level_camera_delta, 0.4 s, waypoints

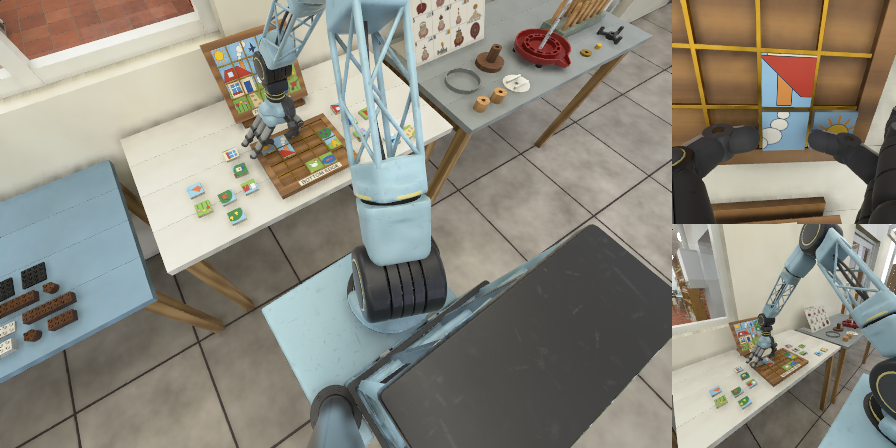R -199 774 739, -9 99 -4, -85 -10 -52, 47, tips 0 -36 158, 30 114 166, 0 34 160, -30 118 162. Camera 804, 0 89 46, 100 0 0

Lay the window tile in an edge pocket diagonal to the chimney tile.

R483483496500517499501t500500500i500511491m500500500r500506494
